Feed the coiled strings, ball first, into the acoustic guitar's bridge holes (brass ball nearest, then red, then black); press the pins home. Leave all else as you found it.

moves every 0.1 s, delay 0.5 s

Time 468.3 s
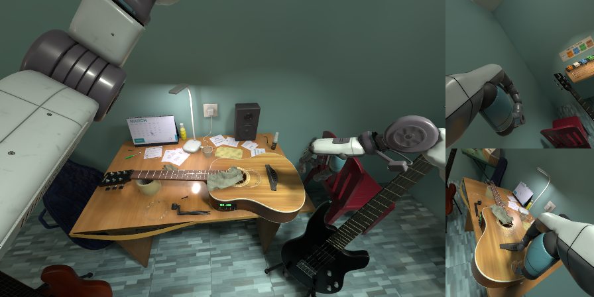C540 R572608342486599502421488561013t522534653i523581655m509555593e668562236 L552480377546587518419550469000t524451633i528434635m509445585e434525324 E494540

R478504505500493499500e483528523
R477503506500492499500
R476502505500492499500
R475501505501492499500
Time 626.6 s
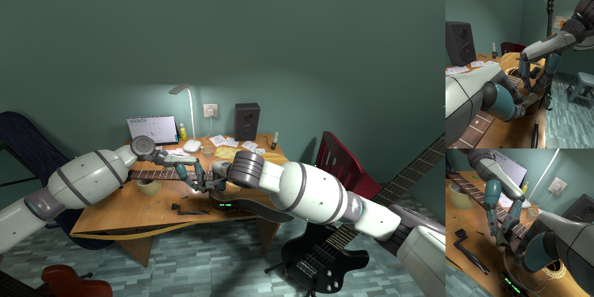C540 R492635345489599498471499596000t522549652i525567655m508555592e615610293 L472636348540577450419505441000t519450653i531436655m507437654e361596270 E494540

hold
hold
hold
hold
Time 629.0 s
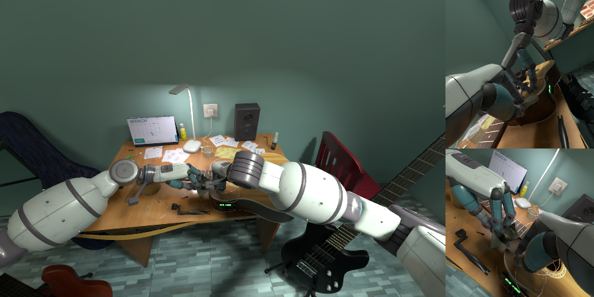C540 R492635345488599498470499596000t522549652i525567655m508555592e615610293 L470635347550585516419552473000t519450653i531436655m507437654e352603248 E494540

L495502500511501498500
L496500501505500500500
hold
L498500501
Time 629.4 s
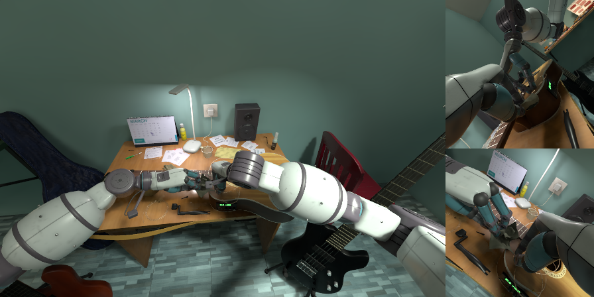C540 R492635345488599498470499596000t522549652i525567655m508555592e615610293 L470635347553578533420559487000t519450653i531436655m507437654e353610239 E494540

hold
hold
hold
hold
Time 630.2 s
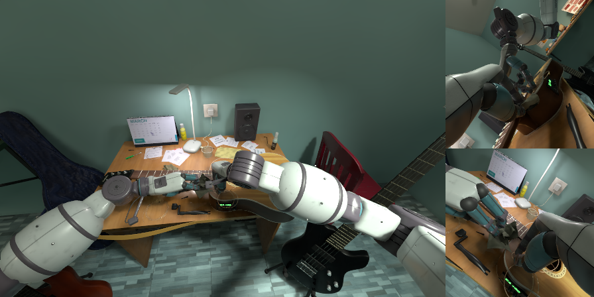C540 R492635345489599498470499596000t522549652i525567655m508555592e615610293 L469635347555570545422563498000t519451653i531436655m507437654e355615233 E494540

R503478500i499506500m500500501 L510493502492496504500
R505476500i499503500e503487509 L513491504487493506500
R508479502499496501500 L514489505485492507500
R512484505498492503500 L514490505484492507500
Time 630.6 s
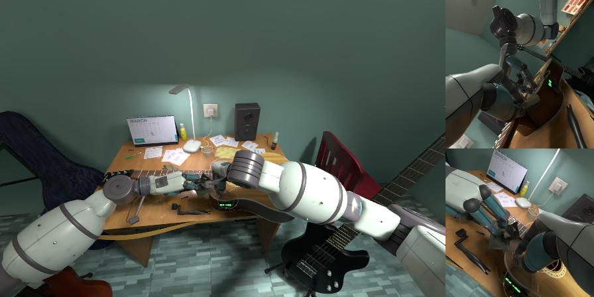C540 R492634345489599497471500596000t523546653i525569655m508555592e615610293 L470635347556570544422563498000t519451653i531436655m507437654e356615233 E494540

R516489507497488505500 L515491505486495507500
R519494509497485506500 L516492505487497507500
R520496511497483507500 L517494505489500506500e512492531
R520496511497483508500 L517495504489502506500
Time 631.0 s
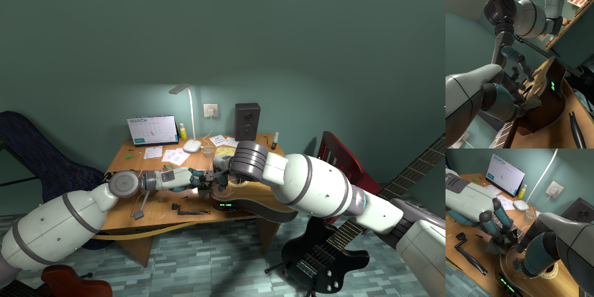C540 R494626345490599497470500595005t522540653i524576655m508555593e616607295 L474632348548579538419556485000t519451653i531436655m507437654e353608240 E494540

R520496511496483508500 L517496504490503506500
R520496511496483508500 L517496504490503506500
R519496511496483508500 L516498504491503506500
R519496511497483508500 L515500503492503505500
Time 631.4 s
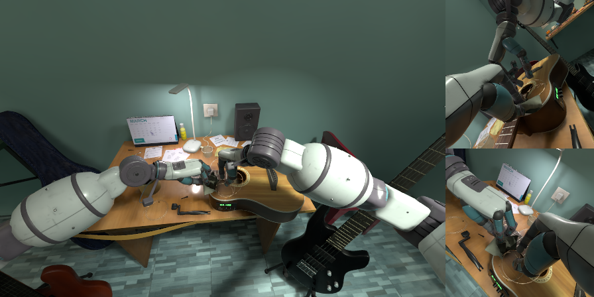C540 R499622347485598491454501589005t522540653i524576655m508555593e624600292 L479630349537590525415543469000t520451653i531436655m507437654e352599253 E494540

R520496512497484508500 L512505502495501503500
R519497511496484508500 L509509501
R519496511496483508500 L506512500
R517496510497484507500 L505512500500500500500
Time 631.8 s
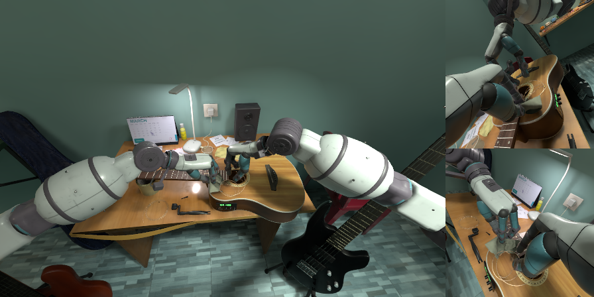C540 R507620351479596482434499575005t522540653i524576655m508555593e634594287 L486628350530595510411532467000t519451653i531436655m507437654e358597265 E494540

R511498507498490504500 L503508500
R504500503
R500500500499499500500
hold
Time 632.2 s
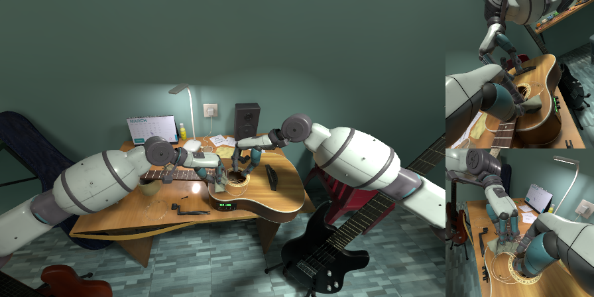C540 R514618355474592472419494558005t522540653i524576655m508555593e636592285 L490631351527596504409527467000t519451653i531436655m507437654e363597272 E494540

hold
hold
hold
hold
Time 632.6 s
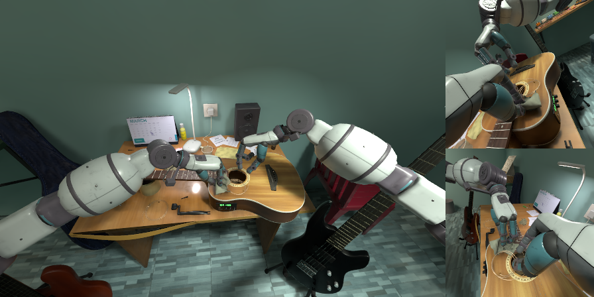C540 R518618357473590467413491548005t522540653i524576655m508555593e635593286 L491633351527596504409526467000t519451653i531436655m507437654e365599272 E494540

hold
hold
hold
hold
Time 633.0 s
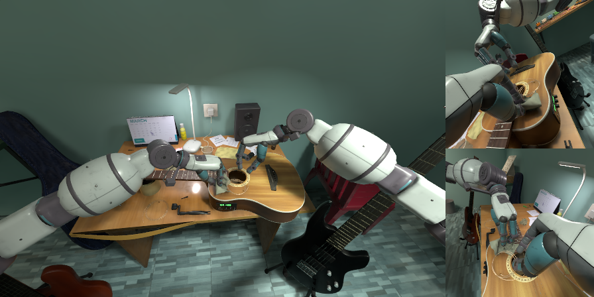C540 R518617357473590467413491548005t522540653i524576655m508555593e635593286 L491633351527596504409527467000t519451653i531436655m507437654e365599272 E494540

hold
hold
Lt505474489i498518492m500506497
Lt503493496i499502497m499496499
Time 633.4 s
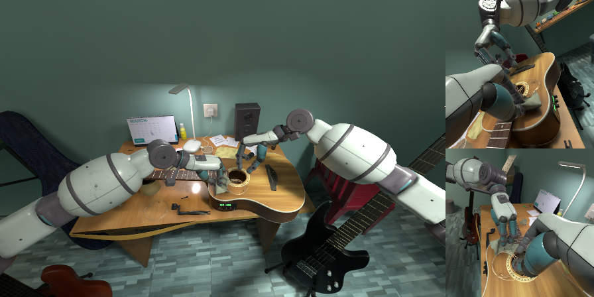C540 R518617357473590467413491548005t522540653i524576655m508555593e635593286 L491633351527596504409527467000t519451653i531436655m507437654e365599272 E494540

Lt502507500i499489500m499488501
Lt502510500i498485501m499487501
Lt502513501i498487499m500489501
Lt501507500i499495499m500496500
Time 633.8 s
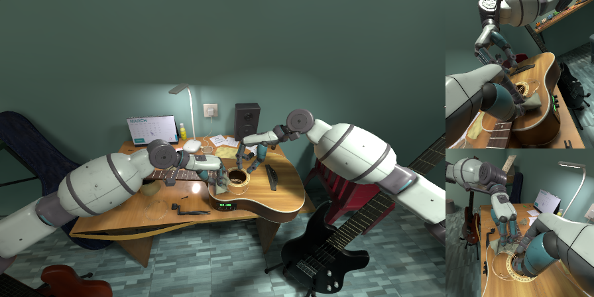C540 R518617357473590467413491548005t522540653i524576655m508555593e635593286 L491633351527596504409527467000t519451653i531436655m507437654e365599272 E494540

Lt500502500i500500499
Lt500499500m500501500
Li501501500
hold
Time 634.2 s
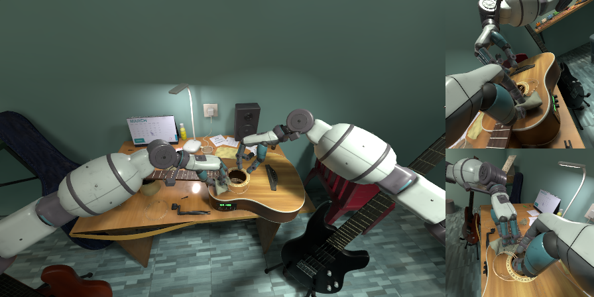C540 R518617357473590467413491548005t522540653i524576655m508555593e635593286 L491633351527596504409527467007t521455653i530428655m506427654e365599272 E494540

Li500501500
L500499499
L500495499
L499490500
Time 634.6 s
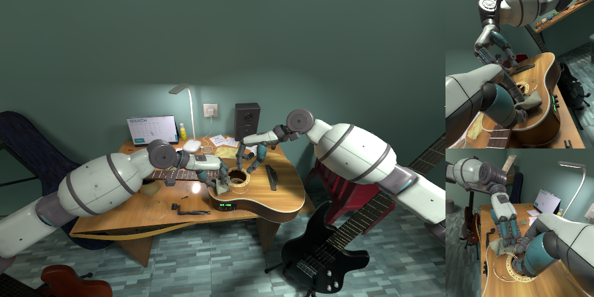C540 R518617357473590467413491548005t522540653i524576655m508555593e635593286 L491633351527596504409527467017t522461653i530423654m506423654e365599272 E494540

L498486500
L498484500499499500500
L498482499497494500500
L498481498495489500500
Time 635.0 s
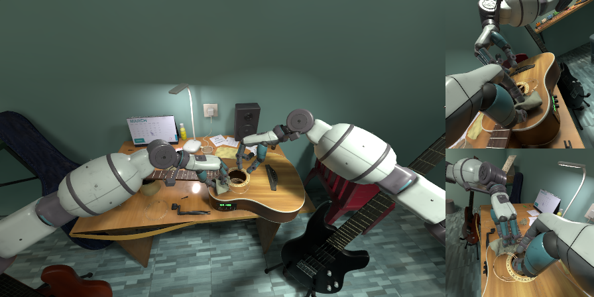C540 R518617357473590467413491548005t522540653i524576655m508555593e635593286 L491633350527596504409527467016t522461653i530424654m506424654e365599272 E494540

L498479497494485499500
L498478497494484499500e493490499
L498478497494484499500
L498479497494486499500
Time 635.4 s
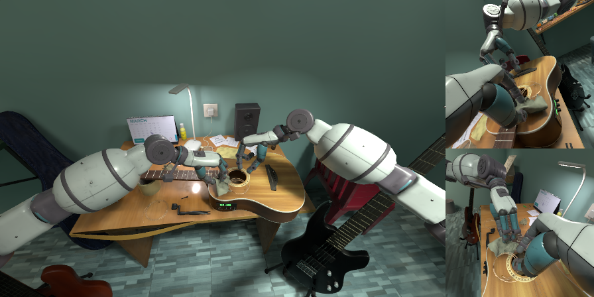C540 R518617357473590467413491548005t522540653i524576655m508555593e635593286 L490627350527596504410526466016t522461653i530424654m506424654e364597273 E494540

L499487497496490499500
hold
hold
L500500500
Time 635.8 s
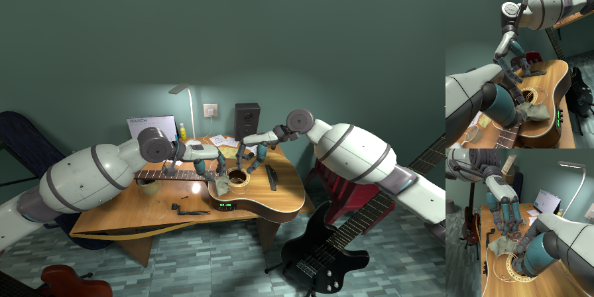C540 R518617357473590467413491548005t522540653i524576655m508555593e635593286 L490619349527596502419523446016t522461653i530424654m506424654e362594272 E494540

hold
hold
hold
L500501498498493499500
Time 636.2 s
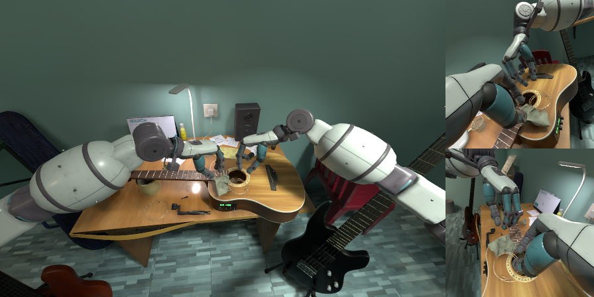C540 R518617357473590467413491548005t522540653i524576655m508555593e635593286 L489614348528596501427522436016t522461653i530424654m506424654e360592272 E494540

L500502495496486498500
L501502493496482497500
L501501492496481497500
L501502492496481497500
L501502493496481497500
L502503493496481497500e506515495
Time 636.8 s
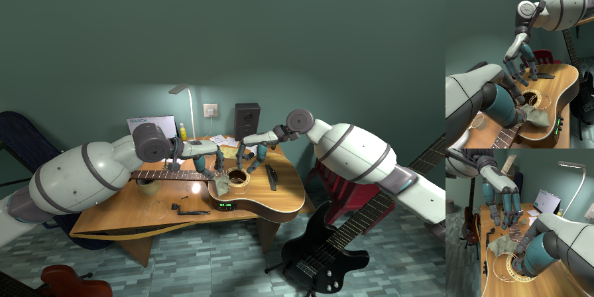C540 R518617357473590467413491548005t522540653i524576655m508555593e635593286 L489614348528596501431521431016t522461653i530424654m506424654e360592272 E494540

L502501493496481497500e508514497
L502502493496481497500e510516498
L501502494496482497500
L501502495497488498500
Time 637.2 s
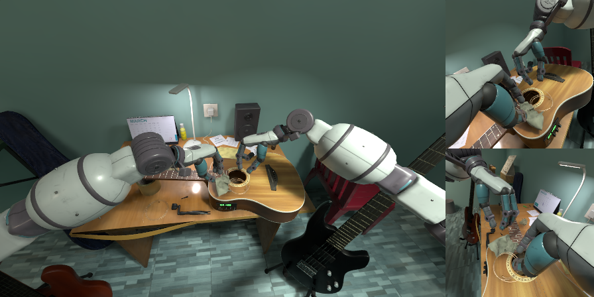C540 R518617357473590467413491548005t522540653i524576655m508555593e635593286 L490615345532595503452519414016t522461653i530424654m506424654e361598268 E494540

hold
hold
hold
Lt500501501i500497501m500501500
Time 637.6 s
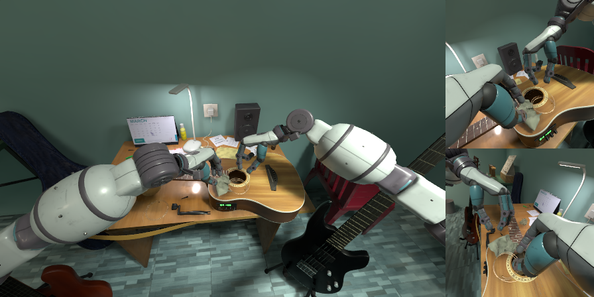C540 R518618357473590467413491548005t522540653i524576655m508555593e635593286 L490616343536593507477516404016t522461653i530424654m506424654e364604267 E494540

Lt500512503i499484504m500508495
Lt499531503i496467503m502522471
Lt500541500i494455498m502522452
Lt500540497i493463495m502512450
Lt500527495i495478495m501502471
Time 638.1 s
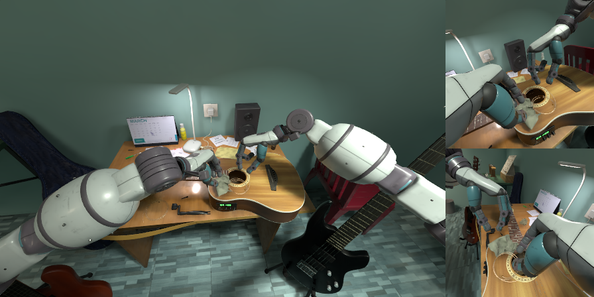C540 R518618357473590467413491548005t522540653i524576655m508555593e635593286 L490616342536593508485514402016t522461653i530424654m506424654e366607267 E494540

Lt500514497m501500488
Lm500499494
hold
L501502500500498499500t500494501i500503501m500499497
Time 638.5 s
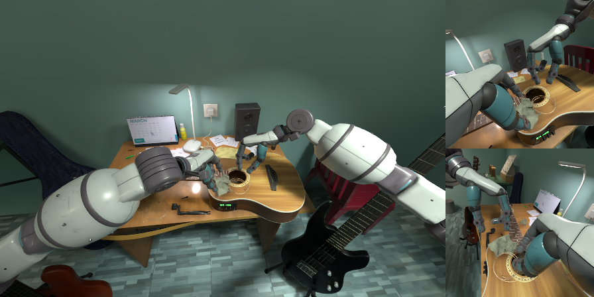C540 R518618357473590467413491548005t522540653i524576655m508555593e635593286 L490616342536593508485514402038t521479656i528401658m507440637e366607267 E494540

L503504499500494498500t500490502i500506502
L505507498499491497500t500487501i500510502
L506508498499490497500t500488500i500511501
L506509498499490497500t500490500i500511500
